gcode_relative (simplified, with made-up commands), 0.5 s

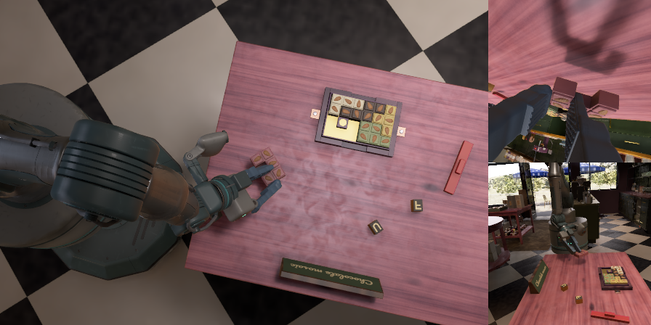R 504 135 75, 51 54 -66, -73 68 -1, 23. Base. Camera 513 -49 1272, -5 16 -99, 96 28 -1

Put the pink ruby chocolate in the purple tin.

G91 G1 X19.2 Y26.5 Z0.1 A0.4 B0.0 C-20.2 S18.8
